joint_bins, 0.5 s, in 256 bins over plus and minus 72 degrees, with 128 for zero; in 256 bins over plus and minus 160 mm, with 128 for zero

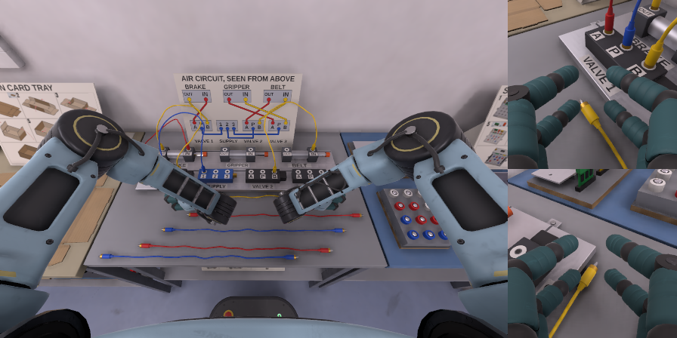R joints 88 12 -143 98 50 -100 -107, 468 -264 58, 48 -78 -40, -85 -53 0, 23, tips 19 -20 131, 19 20 131, -19 19 131, -19 -19 131. L joints 89 10 -144 98 -128 100 73, 466 257 59, 49 77 -41, 84 -54 0, 23, tips 19 20 131, 19 -19 131, -19 -20 131, -19 19 131. Torso joints 735. Base. Head 0 53. Camera 128 0 627, 60 0 -80, 0 -100 0

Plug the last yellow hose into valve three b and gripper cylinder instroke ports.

123 128 129 123 125 128 127 53 128 128 128 128 128 128 128 128 128 128 128 128 123 126 128 122 126 127 128 52 128 128 128 128 128 128 128 128 128 128 128 128 127 128 128 128 128 128
